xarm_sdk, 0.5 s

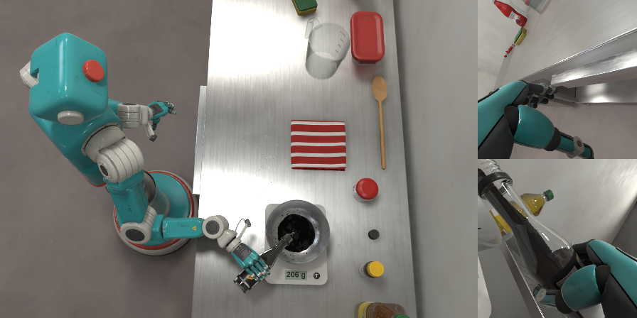R 117 -548 1000, -1 -80 -60, 9 -60 79, 28, tips 10 10 81, 13 48 82, 3 47 82, -7 48 80, -18 54 72. L 205 -39 946, 0 0 -100, -100 0 0, 63, tips 10 8 81, 14 -69 82, 3 -70 83, -8 -70 80, -19 -69 68. Camera 35 -562 2162, 20 22 -95, 73 -68 -1
right.set_servo_cartesian([117.0, -548.4, 999.9, 127.1, 4.4, 2.3])
right.set_gripper_position(372)
right.move_thumb(10.1, 9.7, 81.4)
right.move_index(13.4, 48.1, 82.0)
right.move_middle(2.6, 46.7, 82.3)
right.move_ring(-7.5, 48.4, 80.3)
right.move_little(-17.9, 53.7, 71.6)
left.set_servo_cartesian([204.7, -38.7, 946.5, 179.9, 0.2, -90.0])
left.set_gripper_position(850)
left.move_thumb(10.0, 7.6, 81.3)
left.move_index(13.9, -69.4, 82.1)
left.move_middle(2.6, -69.8, 82.7)
left.move_ring(-8.3, -70.2, 80.2)
left.move_little(-18.6, -68.7, 67.6)

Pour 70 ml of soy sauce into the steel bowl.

right.set_servo_cartesian([117.1, -548.3, 1000.2, 127.2, 4.4, 2.3])
right.set_gripper_position(173)
right.move_thumb(10.7, 30.9, 76.6)
right.move_index(13.9, 37.3, 79.6)
right.move_middle(3.0, 37.9, 78.6)
right.move_ring(-7.7, 43.7, 79.3)
right.move_little(-18.2, 52.7, 71.9)
left.set_servo_cartesian([204.7, -38.7, 946.5, 180.0, 0.1, -90.0])
